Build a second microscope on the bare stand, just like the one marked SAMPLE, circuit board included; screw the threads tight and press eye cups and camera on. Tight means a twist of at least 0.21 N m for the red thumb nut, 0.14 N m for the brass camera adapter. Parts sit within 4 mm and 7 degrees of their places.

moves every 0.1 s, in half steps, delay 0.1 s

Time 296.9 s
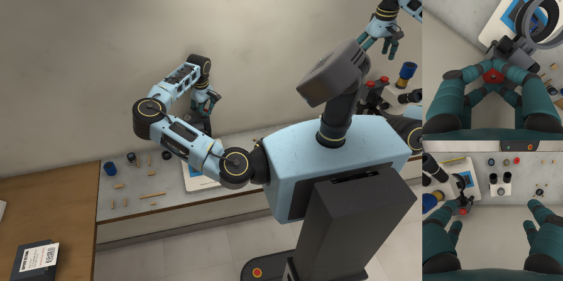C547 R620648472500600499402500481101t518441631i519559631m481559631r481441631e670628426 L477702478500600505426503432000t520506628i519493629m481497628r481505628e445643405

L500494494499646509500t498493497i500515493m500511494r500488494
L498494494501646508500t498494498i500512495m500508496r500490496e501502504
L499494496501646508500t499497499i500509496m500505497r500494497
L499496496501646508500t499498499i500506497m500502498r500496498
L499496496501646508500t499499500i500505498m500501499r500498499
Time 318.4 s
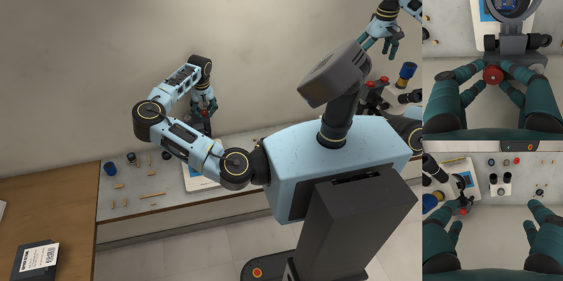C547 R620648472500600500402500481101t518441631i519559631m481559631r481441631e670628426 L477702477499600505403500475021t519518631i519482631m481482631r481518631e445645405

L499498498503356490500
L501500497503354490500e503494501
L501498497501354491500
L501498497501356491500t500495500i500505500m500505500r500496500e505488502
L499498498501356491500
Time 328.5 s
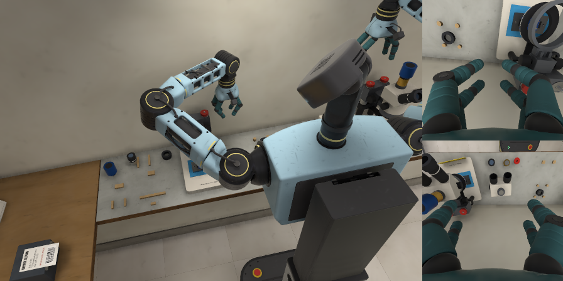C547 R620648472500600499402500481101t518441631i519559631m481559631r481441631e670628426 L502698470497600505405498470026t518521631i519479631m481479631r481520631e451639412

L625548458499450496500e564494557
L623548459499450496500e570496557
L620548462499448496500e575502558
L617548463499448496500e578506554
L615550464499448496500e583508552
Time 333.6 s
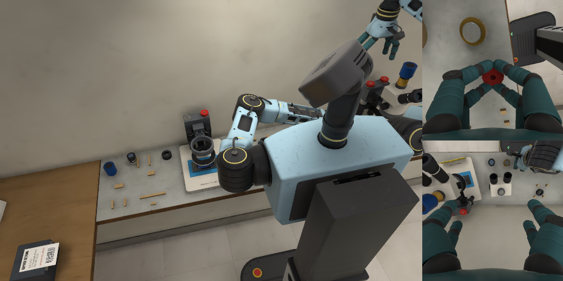C547 R620648472500600499402500481101t518441631i519559631m481559631r481441631e669628426 L589745443500600501492501400000t519508629i519493629m481493629r481507628e516670437

L398422484498510501500t499494498i500510495m500510495r500490496e395446511
L386424487498510501500
L379428489499512503500
L376434495499512503500i500509496m500509496r500491496
L374438500499514503500t499496498i500508497m500507497r500492497
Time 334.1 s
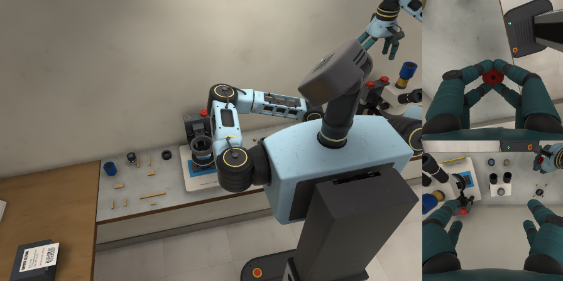C547 R620648472500600499402500481101t518441631i519559631m481559631r481441631e670628426 L568730441501600501485501401000t519507629i519494629m481494629r481507629e495660438

L374442504499514503500t499497499i500506498m500506498r500494498
L371444509499516503500i500506498m500505498r500495498e377466450
L370446512499516503500t499498500i500505499m500504499r500496499e384468440
L370448516499518503500t499499500i500503499m500502499r500497499e387474431
L369448521499518503500t499500500i500501500m500501500r500498500e395480424
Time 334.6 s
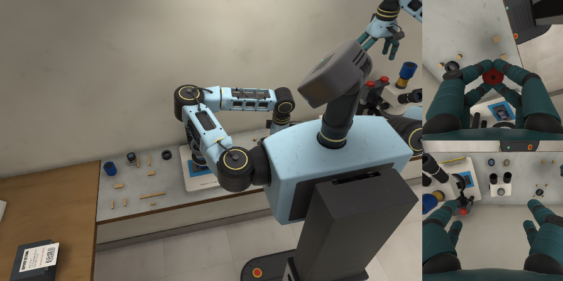C547 R620648472500600499402500481101t518441631i519559631m481559631r481441631e670628426 L543718443501600501475502403000t520508630i519493630m481493629r481508629e470653430

L370452524499518503500t499501500i500500499m500499500r500499500e404484418
L369452527499518503500i500499500r500500501
L371454531499518503500t499501500m500498500
L371456533499518503500t499501501i500499501m500498501r500501501
L371458537499516503500t499501501
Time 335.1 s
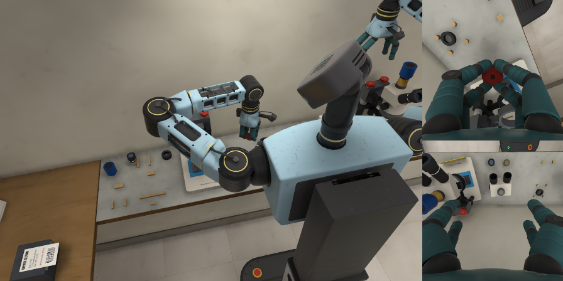C547 R620648472500600499402500481101t518441631i519559631m481559631r481441631e670628426 L517708448501600501463501407002t519509630i519491630m481492630r481509630e450649414

L372460541498516501500
L374460545499516503500r500501500
L373464549499516503500t500501500m500499500
L375466553501514502500i500499500e482496464
L375468555501514502500
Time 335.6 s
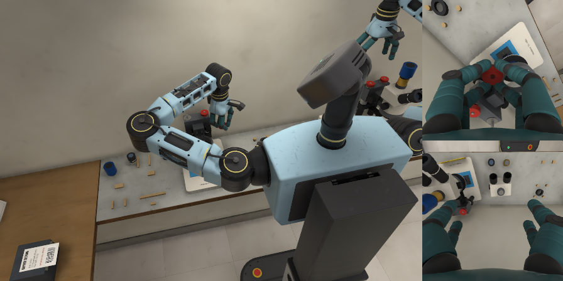C547 R620648472500600500402500481101t518441631i519559631m481559631r481441631e670628426 L494701456501600500454501411003t519510631i519490631m481491630r481509630e441650400

L376472557501512502500
L379476560501512502500
L387484559
L402492553501506502500
L425502540501504502500
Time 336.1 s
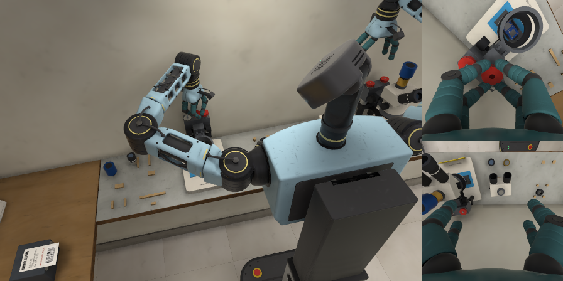C547 R620648472500600500402500481101t518441631i519559631m481559631r481441631e670628426 L468695469502600500446501416005t519510631i519490631m481491630r481510630e440650398

L450510527
L471512515
hold
L496504501501502502500
hold
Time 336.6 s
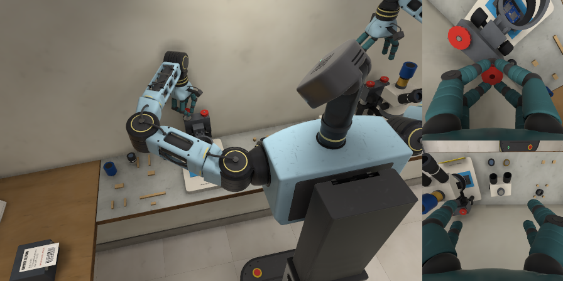C547 R620648472500600500402500481101t518441631i519559631m481559631r481441631e670628426 L459697474501600500445500417005t519510631i519490631m481491630r481510630e441651400

hold
L499500498503500501500
hold
hold
L501498497500500500500
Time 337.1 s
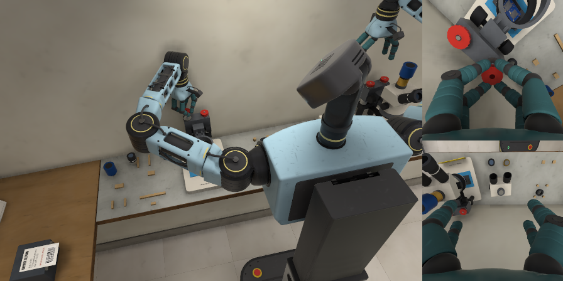C547 R620648472500600499402500481101t518441631i519559631m481559631r481441631e670628426 L459697474500600501444501417005t519510631i519490631m481491630r481510630e441651400

hold
L501500497497500499500
L503502497
L503506497496500500500
L503508497
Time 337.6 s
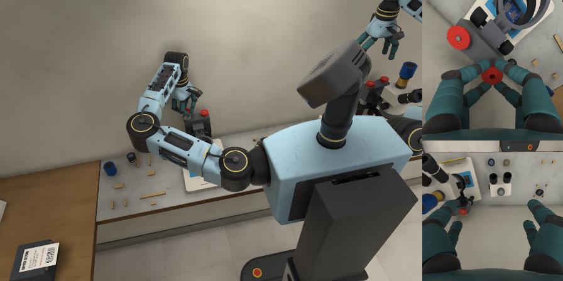C547 R620648472500600499402500481101t518441631i519559631m481559631r481441631e670628426 L459697474501600500444500417005t519510631i519490631m481491630r481510630e441651400

L501510497
L501510497
L501510497
L501510497
L499510498
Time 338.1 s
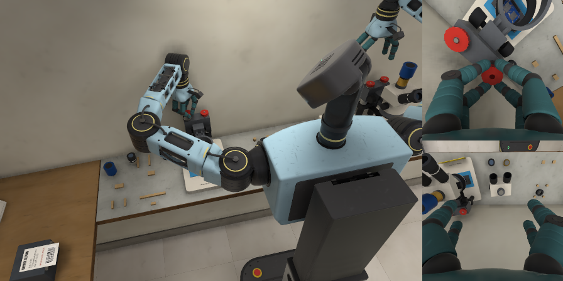C547 R620648472500600500402500481101t518441631i519559631m481559631r481441631e670628426 L459700474501600498444499417005t519510631i519490631m481491630r481510630e441651401

L499510498
L499510498
L501508497
hold
hold
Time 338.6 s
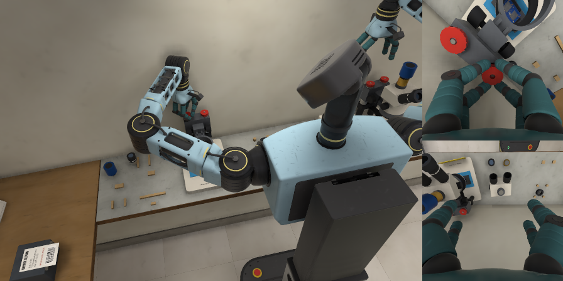C547 R620648472500600500402500481101t518441631i519559631m481559631r481441631e670628426 L459702474501600498444499417005t519510631i519489631m481491630r481510631e441652401

hold
L501500497505546502500t499498499i500503499m500502500r500498499e497496492
L501500497511594502500t499495498i500508497m500507498r500493497
L500500496512634504500t500492497i500513495m500511496r500488495
L500500496508650505500t500491496i500514494m500513494r500486494e494504489
L500500496505654507500t500492497m500511495r500488495
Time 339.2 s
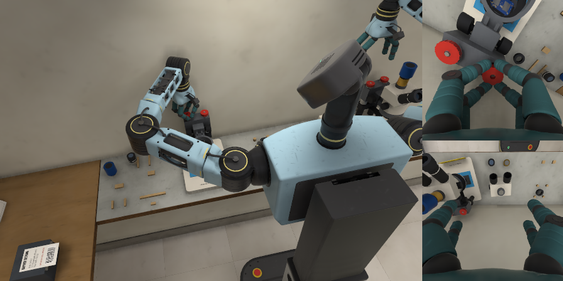C547 R620648472500600499402500481101t518441631i519559631m481559631r481441631e670628426 L459702474500600502423501436003t519509630i519491630m481492630r481509630e440652399

L501500497502654506500t499495498i500509496m500508496r500491496
L501500497500654506500t499497499i500507497m500506497r500494497e501500504
L499500498498654507500t499499499i500505498m500503498r500496498
L499500498501654508500t499499500i500503499m500502499r500497499
L499500498501652508500t499499500m500501499r500497499
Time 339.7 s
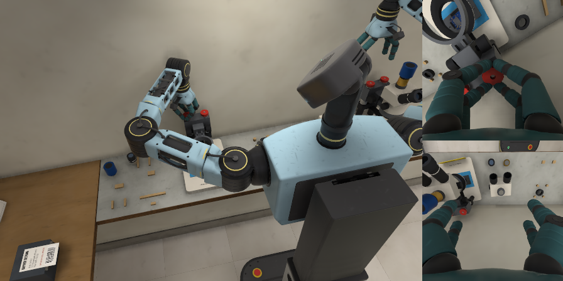C547 R620648472500600500402500481101t518441631i519559631m481559631r481441631e670628426 L459702474500600504412498547001t519508630i519491630m481493630r481509630e440653398

L499500498500652506500t499502501i500500499m500499500r500500499e501500502
L499500498500638506500t499506501i500495501m500494501r500505501
L499500498499562503500t499509501i500492501m500491501r500508501
L499500498500472500500t500508500i500492501m500490501r500508501
L501500497500400496500t500506500i500493501m500491501e501498504
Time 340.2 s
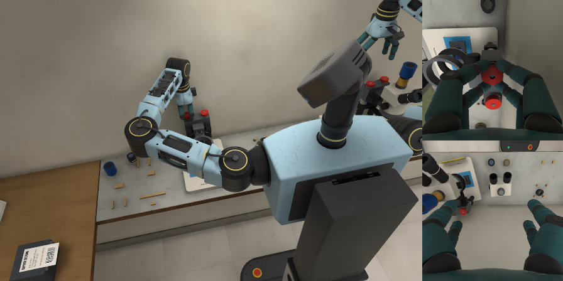C547 R620648472500600500402500481101t518441631i519559631m481559631r481441631e670628426 L459702474500600504484496599008t519512631i519489630m481490630r481511630e440653398

L501498497502368495500t500502500i500497500
L501498497502358493500m500499500
L501500497502356493500t500499500m500501500e501498504
L499500498502356493500
L499498498500356494500
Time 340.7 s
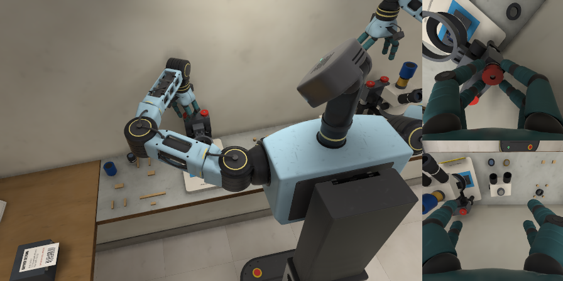C547 R620648472500600500402500481101t518441631i519559631m481559631r481441631e670628426 L459702474499600505425497567021t519519631i519482631m481481631r481518631e440653398

L501498497500358494500e503492501
L501498497500356494500
L501498497502356493500
L501498497502356493500
L499498498502356493500
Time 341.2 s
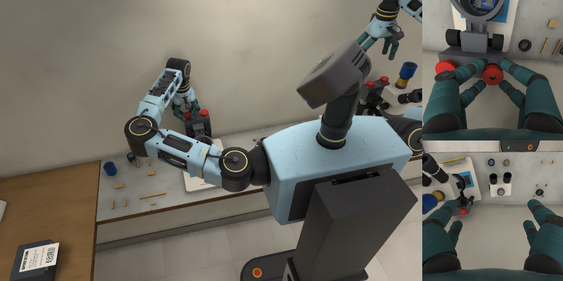C547 R620648472500600499402500481101t518441631i519559631m481559631r481441631e670628426 L459702474499600504404501472021t519518631i519482631m481482631r481518631e440652398

L499500498502358493500e501498504
L499500498500356494500
L501500497502356493500t500495500i500505500m500505500r500495500
L501498497502356493500
L501498497502372493500t500495500i500505500m500505500r500495500e501498502
